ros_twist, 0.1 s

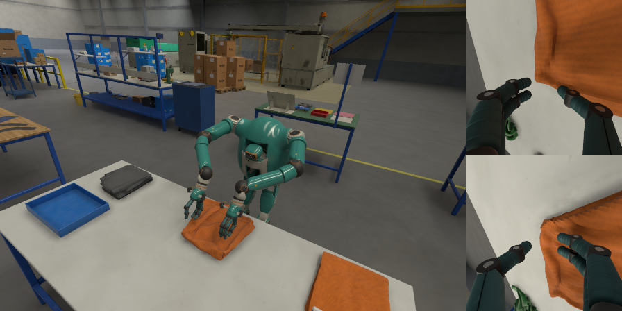R 712 -66 101, 54 -2 -84, -83 13 -54, 41, tips 0 -29 145, 12 28 147, -12 29 146. L 712 156 100, 54 0 -84, -84 3 -54, 41, tips 0 30 145, 12 -28 146, -12 -28 147. Base. Camera 1376 555 909, -77 -45 -45, -52 85 5

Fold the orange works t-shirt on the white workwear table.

right_twist: {linear: {x: -0.073, y: -0.037, z: 0.033}, angular: {x: 0.12, y: 0.19, z: -0.45}}
right_gripper: {position: 0.040}
right_thumb: {thumb_x: 0.000, thumb_y: 0.000, thumb_z: 0.000}
right_index: {index_x: 0.000, index_y: 0.000, index_z: 0.000}
right_middle: {middle_x: 0.000, middle_y: 0.000, middle_z: 0.000}
left_twist: {linear: {x: -0.077, y: 0.022, z: 0.042}, angular: {x: 0.04, y: 0.21, z: -0.12}}
left_gripper: {position: 0.041}
left_thumb: {thumb_x: 0.000, thumb_y: 0.000, thumb_z: 0.000}
left_index: {index_x: 0.000, index_y: 0.000, index_z: 0.000}
left_middle: {middle_x: 0.000, middle_y: 0.000, middle_z: 0.000}
cmd_vel: {linear: {x: 0.000, y: 0.000}, angular: {z: 0.00}}
